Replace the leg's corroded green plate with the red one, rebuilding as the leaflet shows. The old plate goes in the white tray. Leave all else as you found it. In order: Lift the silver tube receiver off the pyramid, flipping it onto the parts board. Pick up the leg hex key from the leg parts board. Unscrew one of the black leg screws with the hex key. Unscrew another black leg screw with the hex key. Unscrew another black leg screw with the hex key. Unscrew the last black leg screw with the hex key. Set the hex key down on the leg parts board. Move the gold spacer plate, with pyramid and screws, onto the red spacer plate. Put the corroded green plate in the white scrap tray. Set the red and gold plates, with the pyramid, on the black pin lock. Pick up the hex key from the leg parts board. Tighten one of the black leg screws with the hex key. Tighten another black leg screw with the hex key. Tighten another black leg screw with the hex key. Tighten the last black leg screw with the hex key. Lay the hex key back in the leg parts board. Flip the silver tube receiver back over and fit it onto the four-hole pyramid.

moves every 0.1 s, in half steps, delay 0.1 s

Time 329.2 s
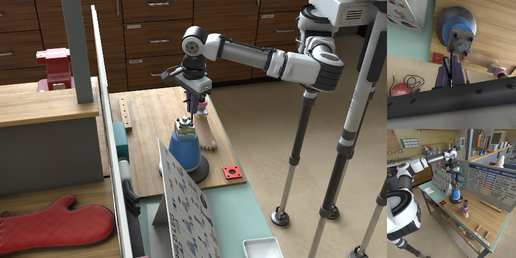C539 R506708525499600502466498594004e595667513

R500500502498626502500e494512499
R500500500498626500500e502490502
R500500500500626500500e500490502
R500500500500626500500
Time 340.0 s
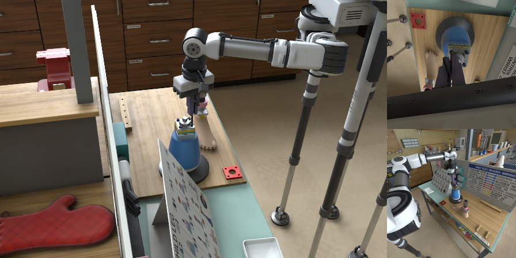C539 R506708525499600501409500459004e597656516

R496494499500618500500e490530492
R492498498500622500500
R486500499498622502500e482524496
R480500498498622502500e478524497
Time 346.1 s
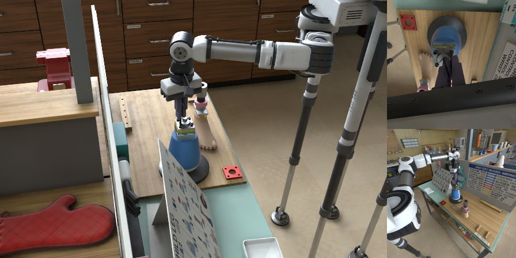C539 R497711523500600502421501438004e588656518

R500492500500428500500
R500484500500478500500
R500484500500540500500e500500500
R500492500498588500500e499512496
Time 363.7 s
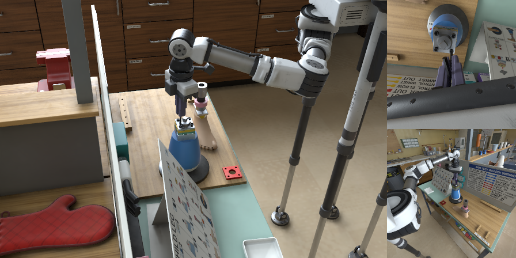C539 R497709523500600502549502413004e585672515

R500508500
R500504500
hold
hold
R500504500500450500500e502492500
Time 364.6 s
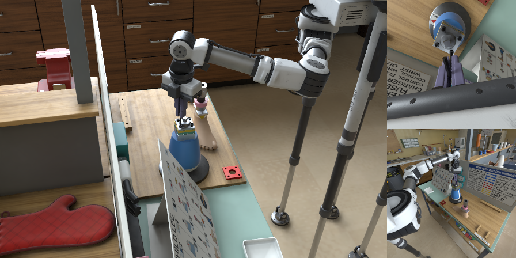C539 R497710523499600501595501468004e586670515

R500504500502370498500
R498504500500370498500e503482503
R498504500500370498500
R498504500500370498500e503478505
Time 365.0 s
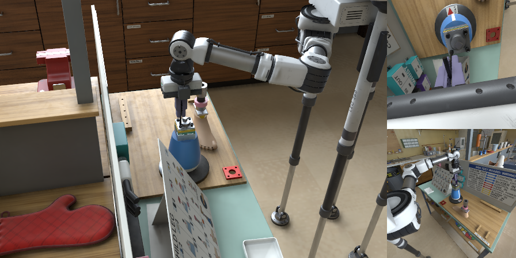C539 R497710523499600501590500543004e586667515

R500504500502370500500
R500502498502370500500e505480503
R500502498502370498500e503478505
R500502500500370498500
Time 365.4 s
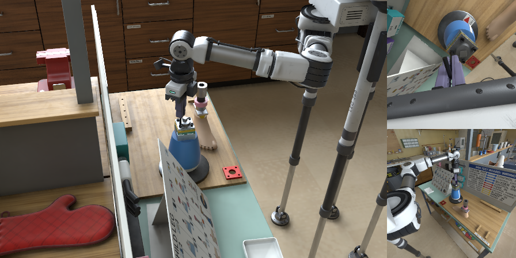C539 R497710523499600502523499597004e587663516

R500502500500372498500e501476506
R500502500500372498500
R500502498502372498500e502472509
R500502498500372498500
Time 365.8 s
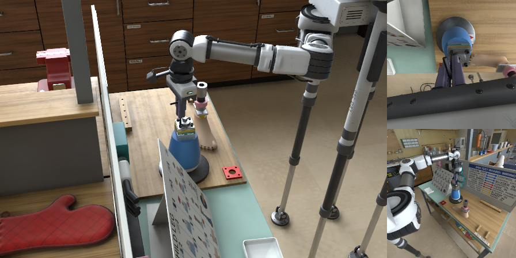C539 R497710523499600501439499579004e588658518

R500502500500372498500
R500502500500372498500e500500500
R500502500500372500500
R500502500500372500500e502502498
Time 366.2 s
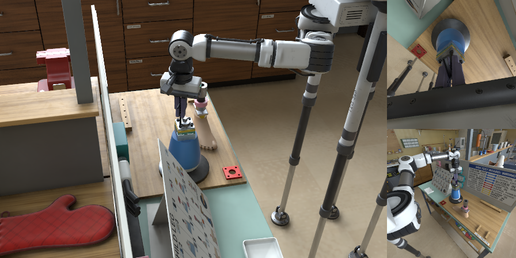C539 R497710523500600501400500492004e588656518

R500502500500372500500
R500502500502372500500
R500500500502380500500
R500492500500422500500
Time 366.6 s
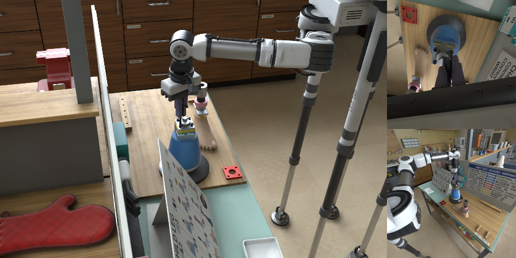C539 R498710523499600502434501425004e588654519

R500484500500476500500
R500484500500542500500
R500492498500592500500e497518493
R498500500498620500500e495522493
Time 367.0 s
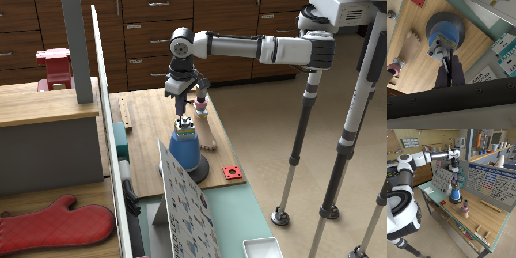C539 R498708523499600502429501430004e588655518

R498500500498626502500
R500502500500626502500e498526491
R500500500500626500500
R500500500500626500500e497512497
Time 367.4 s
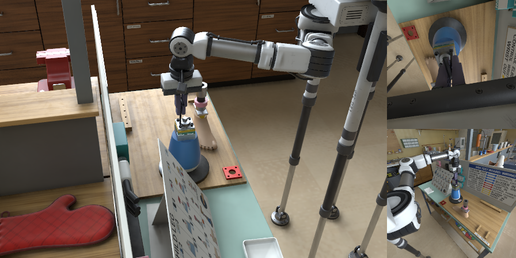C539 R497708523499600502400499509004e588660517

R498500502498626500500e498506500
R500500500498626502500
R500500502500626502500e499518496
R500502500500626500500
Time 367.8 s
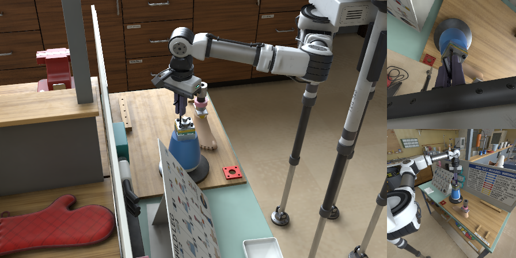C539 R497708523499600502443498582004e587663516

R500500500498626500500e495518497
R500500500498626502500
R500500500500626502500e498514498
R500502500500626500500
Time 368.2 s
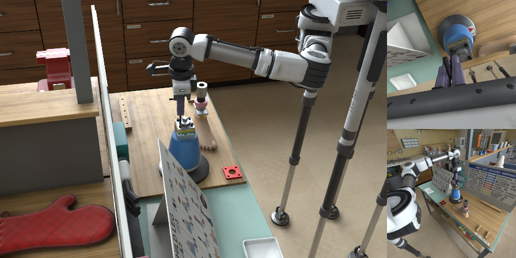C539 R497708523499600501515499599004e586667516

R500500500498626500500e496512499
R500500502498626502500
R500500500500626502500e498514498
R500500500500628502500e498500500
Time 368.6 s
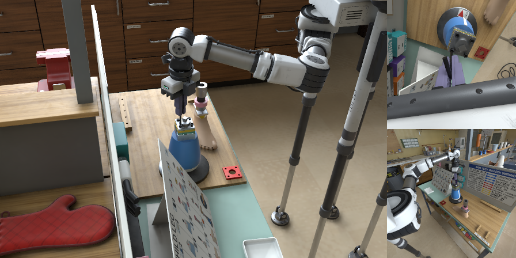C539 R497708523499600501585500552004e585670515

R502500500500626500500e506486501
R502500500498626502500e502490500
R500498500500626502500
R500502500500626502500e498514498
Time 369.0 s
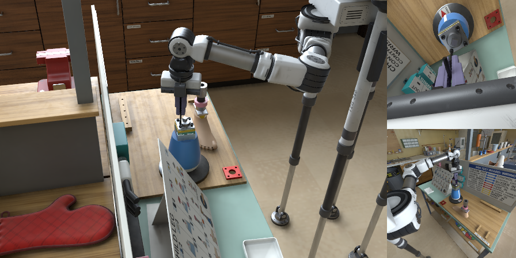C539 R497708523499600501591501458004e586669515

R500504500500620500500
R500506500498586500500
R500506500500548500500
R500508500e504502499
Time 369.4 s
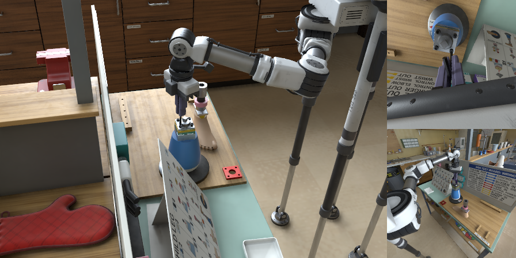C539 R497709523500600501550501414004e585672515

R500512500500506500500
hold
hold
hold
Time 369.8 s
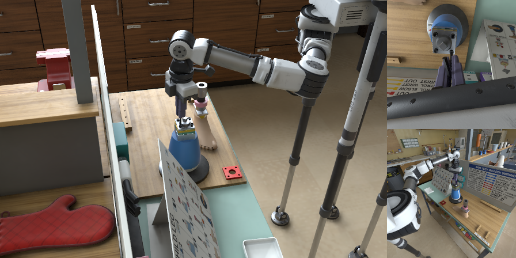C539 R497710523500600501548501412004e585672515

R500504500500450500500
R500504500500400500500e502490500
R500504500502372500500
R500504500502372498500e506484501
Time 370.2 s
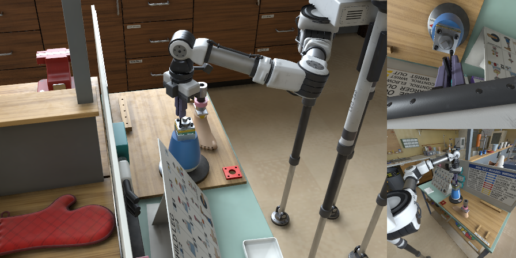C539 R497710523499600501579501439004e586671515

R500504500502372498500
R498504500500370498500e503484503
R500504500500370498500e503482503
R500504500500370498500
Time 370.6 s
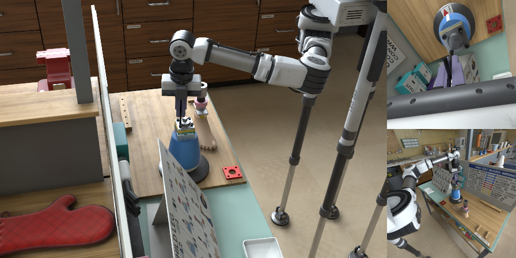C539 R497710523499600501594500533004e586667515

R500502500502370498500e503482503
R498502500502370498500
R500502500502370498500e503478505
R500502500500372498500
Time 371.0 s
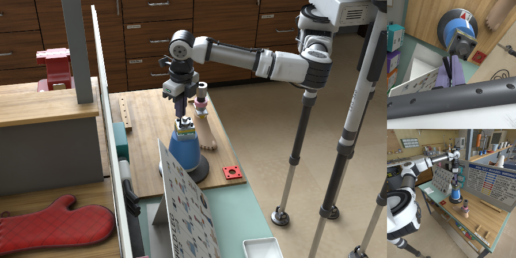C539 R497710523499600502544499590004e587664516

R500502500500372498500e505474507
R500502498500372498500
R500502498502372498500e503474507
R500502498502372498500
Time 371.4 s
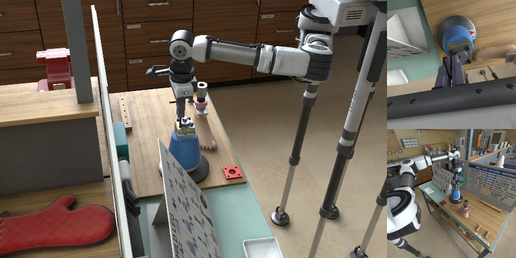C539 R497710523499600501459499591004e588659517

R500502500500372498500e502468511
R500502500500372498500e501488504
R500502500500372498500
R500502500502372500500
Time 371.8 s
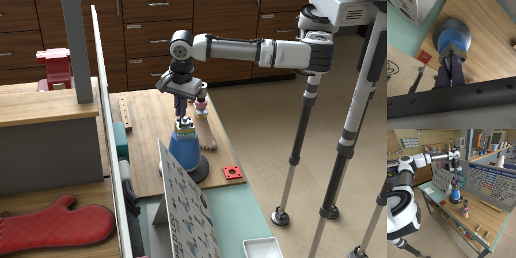C539 R497710523500600502401499515004e588656518

R500502500500372500500e500506498
R500502500500372498500
R500502500502372498500
R500500500502380500500e503478507
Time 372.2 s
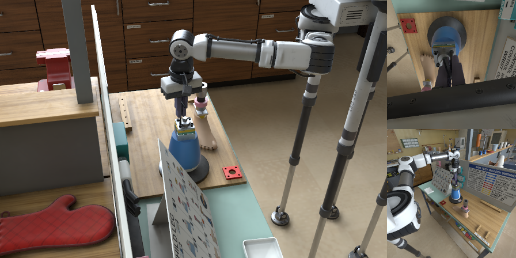C539 R497710523500600502426501433004e588656518

R500492500500420500500
R500484500500474500500
R500486500500542500500
R500492498498594500500e497520493
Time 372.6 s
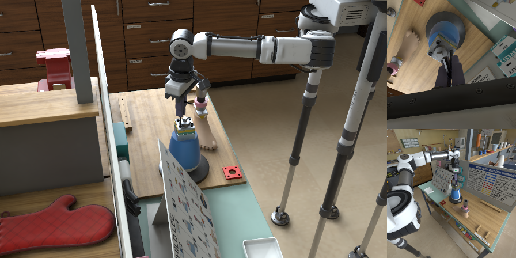C539 R498708523499600502444501417004e588653519

R498500498498620500500e495524493
R498500500500626502500
R500500502500626502500e498526491
R500500500500626500500
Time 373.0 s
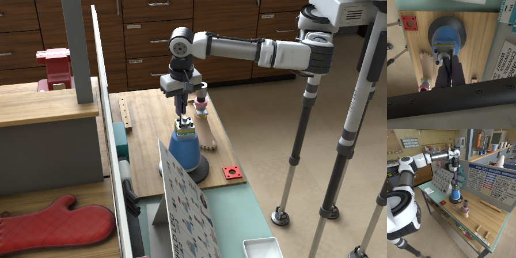C539 R497708523499600502403500477004e588659517

R500500500498626500500e497512497
R498502500498626500500e498506500
R500500500498626502500
R500500502500626502500e497518495
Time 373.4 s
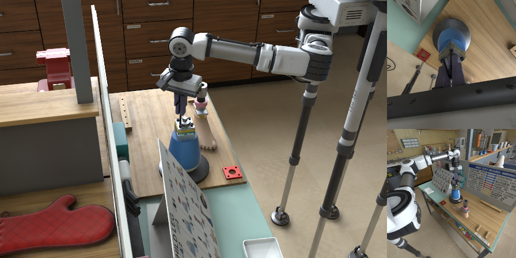C539 R497708523500600501419499559004e587661517

R500500502500626500500
R500500500500626500500e497516497
R500500500500626500500
R500500500498626502500e497514497
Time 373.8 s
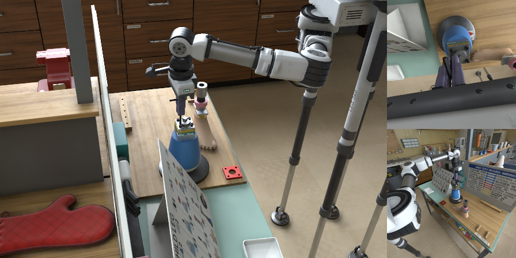C539 R497708523500600502504498600004e586665516

R500500500498626502500
R500500500500626502500e498514498
R502500500500626500500
R500500500500626500500e500514498
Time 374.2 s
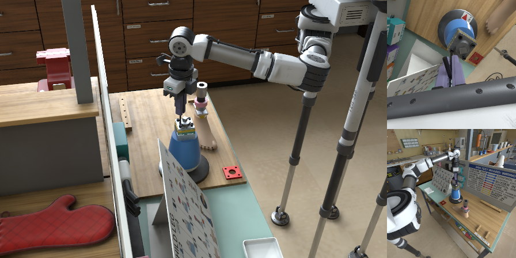C539 R497708523499600502572499569004e586669515

R500500502500626502500e502492500
R500500500500626502500e506484501
R502500500498626502500
R500500500498626502500e500510498
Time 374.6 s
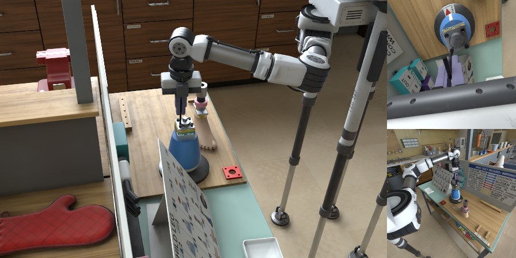C539 R497708523499600501598501479004e586668515

R500504500500626502500
R500502500500620500500e496512499
R500504500500586500500
R500506500500548500500
